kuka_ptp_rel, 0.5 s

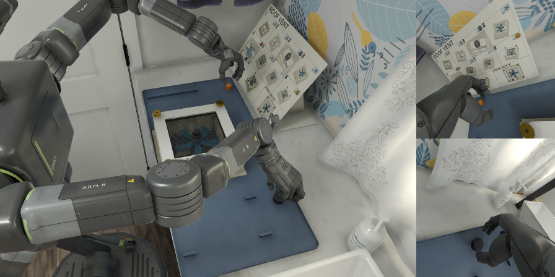R joints 93 0 -115 54 69 -74 99, 635 -43 51, 0 0 -100, 80 -61 0, 46, tips 15 16 124, 24 78 125, 7 77 125, -10 41 66, -21 39 60. L joints 115 56 -121 98 65 -66 77, 547 360 149, 0 0 -100, -88 -48 0, 33, tips 15 -23 124, 24 -71 126, 7 -71 125, -10 -40 66, -22 -39 60. Torso joints 347. Base. Camera 354 -525 822, 9 67 -74, 99 -12 2

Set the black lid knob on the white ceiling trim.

R: PTP_REL {A1 0.14, A2 0.00, A3 -0.01, A4 0.21, A5 0.02, A6 -0.12, A7 0.13}
L: PTP_REL {A1 -1.28, A2 -8.01, A3 -0.54, A4 -8.31, A5 3.94, A6 -13.78, A7 21.33}
L: GRIP(32.8)
